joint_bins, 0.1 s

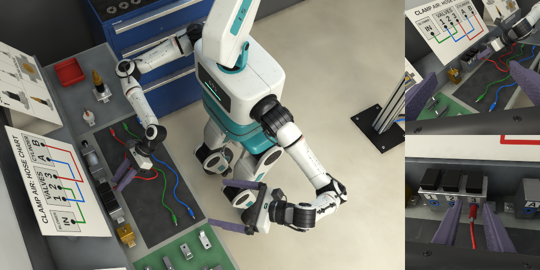R joints 77 15 -91 99 -155 81 98, 599 13 63, 79 6 -61, -5 -98 -17, 36. L joints -18 60 62 113 126 -83 140, 374 365 294, 58 -75 -32, -80 -60 -5, 128. Torso joints 361. Base. Camera 651 733 1463, -27 -44 -86, -83 56 -2

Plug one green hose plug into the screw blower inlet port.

132 132 129 134 135 123 118 72 128 128 128 128 128 128 128 255 128 128 128 128
